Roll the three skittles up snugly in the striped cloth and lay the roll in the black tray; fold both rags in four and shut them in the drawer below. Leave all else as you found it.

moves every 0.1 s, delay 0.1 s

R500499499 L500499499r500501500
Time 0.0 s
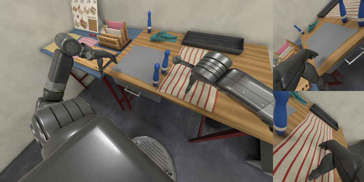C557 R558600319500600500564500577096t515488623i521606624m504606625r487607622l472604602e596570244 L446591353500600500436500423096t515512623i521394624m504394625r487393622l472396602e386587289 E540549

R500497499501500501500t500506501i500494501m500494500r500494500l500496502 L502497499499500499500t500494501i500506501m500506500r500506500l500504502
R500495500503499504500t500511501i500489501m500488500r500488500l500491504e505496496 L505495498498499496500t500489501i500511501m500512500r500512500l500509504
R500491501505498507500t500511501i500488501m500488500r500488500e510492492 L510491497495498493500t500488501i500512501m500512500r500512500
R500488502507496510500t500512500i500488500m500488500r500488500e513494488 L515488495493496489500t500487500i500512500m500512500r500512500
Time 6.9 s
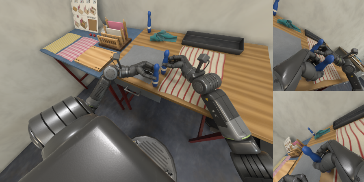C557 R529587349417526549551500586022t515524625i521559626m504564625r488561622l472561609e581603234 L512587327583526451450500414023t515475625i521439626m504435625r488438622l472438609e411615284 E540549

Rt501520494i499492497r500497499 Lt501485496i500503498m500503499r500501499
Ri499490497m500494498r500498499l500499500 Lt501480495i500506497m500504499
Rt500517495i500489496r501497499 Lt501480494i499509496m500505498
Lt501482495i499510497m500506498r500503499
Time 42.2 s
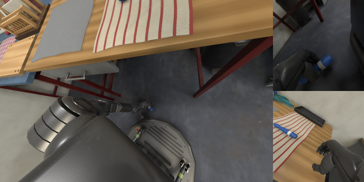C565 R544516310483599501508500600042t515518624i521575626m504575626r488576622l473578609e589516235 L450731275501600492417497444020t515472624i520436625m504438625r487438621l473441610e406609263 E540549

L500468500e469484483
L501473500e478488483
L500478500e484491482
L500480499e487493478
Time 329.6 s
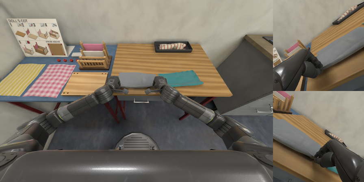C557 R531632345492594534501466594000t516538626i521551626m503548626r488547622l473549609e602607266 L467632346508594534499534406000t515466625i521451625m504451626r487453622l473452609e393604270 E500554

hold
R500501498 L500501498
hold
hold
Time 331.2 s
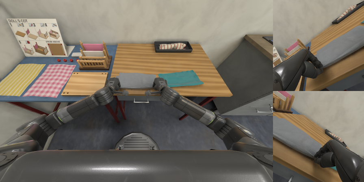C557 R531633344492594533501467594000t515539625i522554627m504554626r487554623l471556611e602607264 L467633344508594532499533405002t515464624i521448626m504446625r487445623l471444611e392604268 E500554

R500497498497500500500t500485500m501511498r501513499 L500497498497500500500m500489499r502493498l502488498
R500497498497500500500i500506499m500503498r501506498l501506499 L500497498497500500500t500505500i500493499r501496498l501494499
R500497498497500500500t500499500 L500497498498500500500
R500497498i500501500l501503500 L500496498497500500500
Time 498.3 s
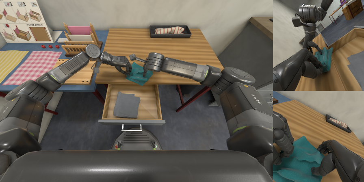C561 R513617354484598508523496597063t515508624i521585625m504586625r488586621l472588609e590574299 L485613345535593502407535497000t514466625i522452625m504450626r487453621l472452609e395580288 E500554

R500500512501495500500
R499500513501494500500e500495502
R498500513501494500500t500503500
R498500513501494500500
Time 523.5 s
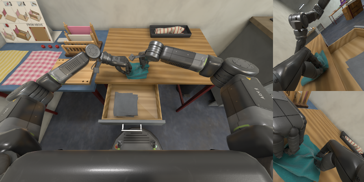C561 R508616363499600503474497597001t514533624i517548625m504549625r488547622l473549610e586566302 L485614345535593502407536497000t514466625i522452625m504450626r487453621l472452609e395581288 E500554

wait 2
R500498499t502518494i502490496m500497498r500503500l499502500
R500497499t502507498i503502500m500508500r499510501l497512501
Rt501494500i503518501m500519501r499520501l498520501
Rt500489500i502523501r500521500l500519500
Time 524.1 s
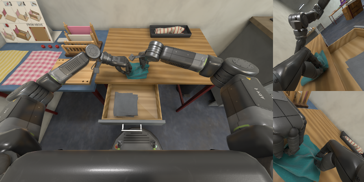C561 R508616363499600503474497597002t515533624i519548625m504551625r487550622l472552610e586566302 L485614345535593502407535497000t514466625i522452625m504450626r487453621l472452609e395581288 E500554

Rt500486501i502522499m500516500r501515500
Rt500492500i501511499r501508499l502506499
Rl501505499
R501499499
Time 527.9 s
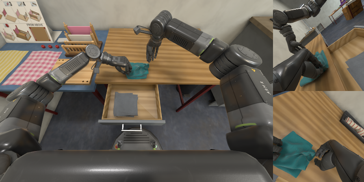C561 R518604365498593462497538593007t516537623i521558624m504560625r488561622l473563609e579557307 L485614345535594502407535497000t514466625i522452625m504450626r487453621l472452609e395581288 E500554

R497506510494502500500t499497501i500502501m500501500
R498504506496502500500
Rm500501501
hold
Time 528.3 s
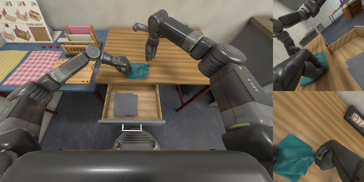C561 R517607369497588453500547588009t515536623i521559625m504560625r488561622l473563609e570557309 L485614345535593502407535497000t514466625i522452625m504450626r487453621l472452609e395581288 E500554

hold
R500499496
R500500492
R500500487
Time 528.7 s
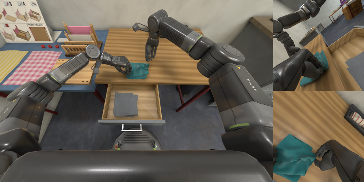C561 R517607369496588453500547588012t515533624i521560626m504560625r488561622l473563609e570557309 L485614345535593502407536497000t514466625i522452625m504450626r487453621l472452609e395581288 E500554

R500501484
R500502485e511501497
R500504488
R500508493
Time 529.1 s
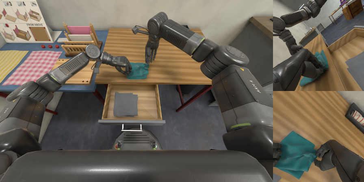C561 R517608364496588453500547588012t515533624i521560626m504560625r488561622l473563609e574558308 L485614345535593502407536497000t514466625i522452625m504450626r487453621l472452609e395581288 E500554

R499511497
R500513501
R500512503
R500509506
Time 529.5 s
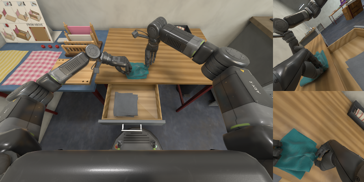C561 R517612363496588453500547588012t515533624i521560626m504560625r488561622l473563609e575560307 L485614345535593502407535497000t514466625i522452625m504450626r487453621l472452609e395581288 E500554

R500506508
R500503508
R501502506
hold
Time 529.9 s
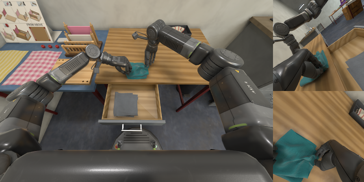C561 R517615366496588453500547588012t515533624i521560626m504560625r488561622l473563609e572561308 L485614345535593502407535497000t514466625i522452625m504450626r487453621l472452609e395581288 E500554

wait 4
Ri501501500
Ri501502500
R501499499
Ri500502500
hold
hold
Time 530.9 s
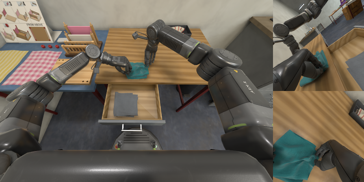C561 R517616367496588453500547588012t515533624i521560625m504560625r488561622l473563609e571561308 L485614345535593502407536497000t514466625i522452625m504450626r487453621l472452609e395581288 E500554

hold
Lt502482495i499506498m500504498r500498500l500498500
R501500499 Lt501492497i499496500m500495499r500492501l499491501
Ri499501501 Lt501504499i500486502m500487500r499480502l499485501
Lt500509499i499483500m500485499r500485500l500484500
Lt500511500i500485499m500488499
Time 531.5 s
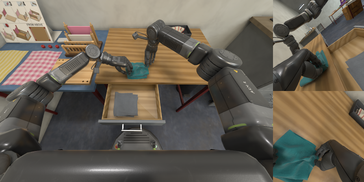C561 R517616367496588453500547588012t515533624i521560625m504560625r488561622l473563609e571561308 L485614345535593502407536497008t515466624i521443626m504441626r487440623l471440610e395581288 E500554

Lt500506500i500492499r501495499l501494499
Lm500498500r500496500l501496499
hold
Ri501502501
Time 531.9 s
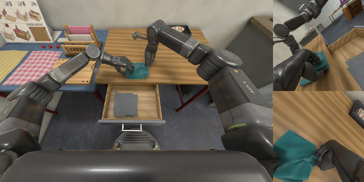C561 R517616367496588453500547588012t515533624i520560625m504560625r488561622l473563609e571561308 L485614345535593502407536497027t515474624i521432625m504433625r488433622l472431609e395581288 E500554

R500500499
hold
R500501499i500503500
hold
hold
R501501499m500501500
Ri500504501
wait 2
Ri501505502 L500490500e498493502
Rm500502501 L499482500
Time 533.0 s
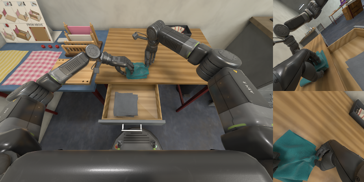C561 R517616367496588453500547588011t515533624i521559625m504560625r488561622l473563609e571561308 L485614345535593502407536497027t515474624i521432625m504433625r487432622l472430609e395581288 E500554

L498478499500497500500
Ri500506502 L499481499501493499500
L501487499501489498500
L503492500501486498500
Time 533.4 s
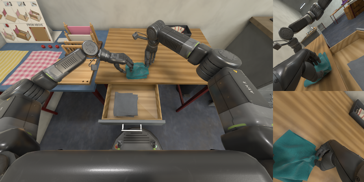C561 R517616367496588453500547588011t515533624i521559625m504560625r488561622l473563609e571561308 L484607345536593504407536493027t515474624i521432625m504433625r487432622l472430609e393578288 E500554

L506496500501484497500
Ri500507501 L508497501502483497500
L511497501502483497500
L513497502501483497500
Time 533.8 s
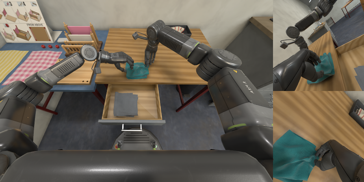C561 R517616367496588453500547588011t515533624i521559625m504560625r488561622l473563609e571561308 L486605346537592513411539476027t515474624i521432625m504433625r487432622l472430609e389577285 E500554

Ri501507502 L515498502501485497500e501495503
L515498502501487498500
L512498502501490499500
L509499502501493499500
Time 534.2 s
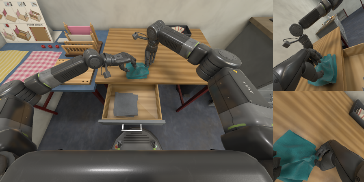C561 R517616367496588453500547588012t515533624i521560625m504560625r488561622l473563609e571561308 L491605347537590521419542459027t515474624i521432625m504433625r487432622l472430609e389575285 E500554

hold
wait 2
Ri500508502
hold
L502499500500499500500t500496500i500504500m500504500r500506500l500505500
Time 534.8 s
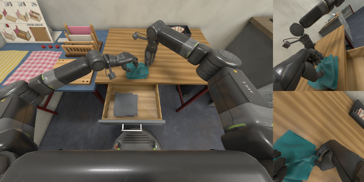C561 R517616367496588453500547588012t515533624i521560625m504560625r488561622l473563609e571561308 L493605348536590524422544455027t515474624i521432625m504433625r487432622l472430609e390577286 E500554

L504499501500497499500
L508499501500495499500t500496500i500504500m500504500r500506500l500505500
L511500502500493499500t500496500i500504500m500504500r500506500l500504500
L514500503501492499500i500504500m500504500r500506500l500504500
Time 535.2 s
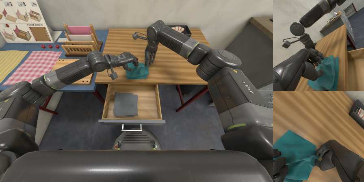C561 R517616367496588453500547588012t515533624i521560625m504561625r488561622l473563609e571561308 L495605349536590526425544451018t515470624i521437625m504437625r487439622l472436609e391578286 E500554

L515501504501491499500t500497500i500504500m500505500r500506500l500504500
Ri501508502 L514502505501490499500t500497500i500505500m500505500r500506500l500504500
L513502505501489498500t500496500i500505500m500505500r500506500l500504500
Ri501509502m499501501 L512502505501489498500t500496500i500505500m500505500l500504500
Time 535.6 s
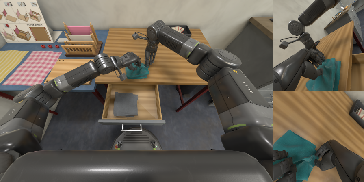C561 R517616367496588453500547588012t515533624i521560625m504561625r488561622l473563609e571561308 L500605351534589531432546443009t515466624i521442625m504443625r487446622l472441609e397585287 E500554

L512503504501489498500t500496500i500505500m500505500l500504500
L511504504501489498500t500496500i500505500m500504500l500504500
L511506503501490498500t500496500
Rm500501500 L510507503501490499500t499496500
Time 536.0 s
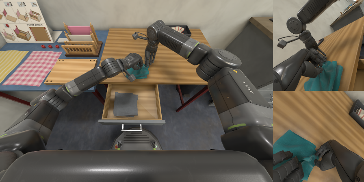C561 R517616367496588453500547588012t515533624i521560625m503560626r488561622l473563609e571561308 L504607353532588536442548434000t516461624i521448626m504449625r487450622l472446609e404593287 E500554

L509508504501491499500t500498500
Ri500509501 L508511503501494500500t500495498i499504498m500502499
Rm501501500 L506517502501497500500t501490497i499507498m500503499
L505517502t501486495i499509497m501504499e505507496
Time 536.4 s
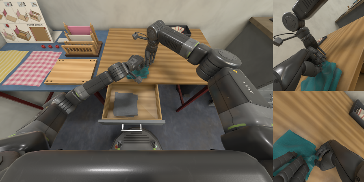C561 R517616367496588453500547588012t515533624i521560625m504560625r488561622l473563609e571561308 L507611355529587540450549429000t515459624i521449625m504450625r487450622l472447609e411600285 E500554

L503515501t501489496i499508497r500504500l501504500
Rm500501501 L502508501t502487495i499510496m501504498
Ri501508502 Lm500504498
hold
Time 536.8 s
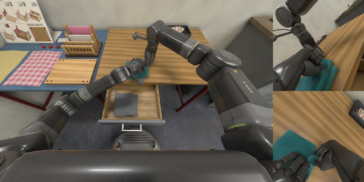C561 R517616367496588453500547588013t515533624i521561625m504561625r488561622l473563609e571561308 L508616355529587541450550429000t515457624i521449626m505451625r487453622l473450609e413602284 E500554

L500499499
hold
Ri500507502
Ri500507503
L499499499
hold
Rm499500500
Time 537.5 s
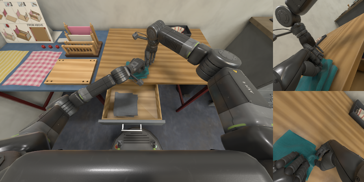C561 R517616367496588453500547588012t515533624i521560626m504561626r488561622l473563609e571561308 L508616355529587541450550429000t515457624i521449626m504452625r487453622l473451609e413602284 E500554

hold
L500500500
hold
Rm500500499
Ri501508501m501500499
hold
L500500499
hold
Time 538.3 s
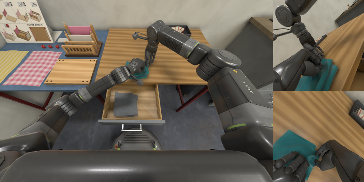C561 R517616367496588453500547588012t515533624i521560625m504561625r488561622l473563609e571561308 L508617355529587541450550429000t515457624i521449626m504452625r487453622l473451609e413602284 E500554

R500501498 L501501497
L502500496
L503500494
L503499494
L503500493
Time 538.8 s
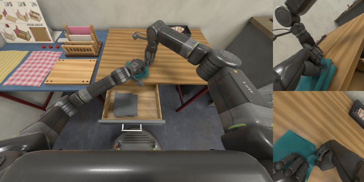C561 R517616367496588453500547588012t515533624i521561625m504561625r488561622l473563609e571561308 L509617354529587541450550429000t514457624i521449626m504452625r487453622l473451609e413603283 E500554

L504499493
L504499492
Ri500507502 L503499492
L502500493
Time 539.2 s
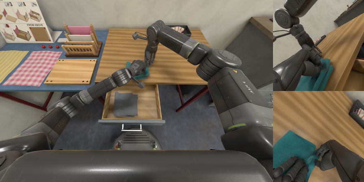C561 R517616367496588453500547588012t515533624i521561625m504561625r488561622l473563609e571561308 L510617352529587541450550429000t514457624i521449626m504452625r487453622l473451609e414604282 E500554

L502500493
L502499494
L502499494
L502499496
